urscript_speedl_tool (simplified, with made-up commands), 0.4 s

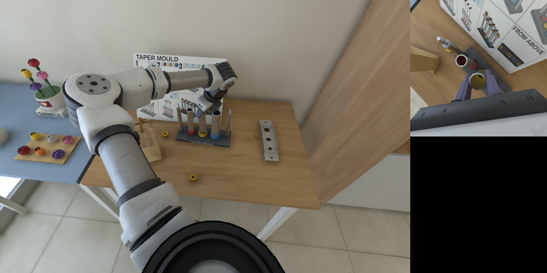R -14 527 570, -32 91 26, 64 0 77, 30. Base. Head 6 50. Camera 1458, 0 77 64, 100 0 0

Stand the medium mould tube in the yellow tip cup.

speedl(in_tool([-0.016, 0.001, 0.035, 0.00, 0.00, 0.00]), a=5)
rq_move(198)
set_base([0.000, 0.000, 0.000])
set_head([0.00, 0.00])
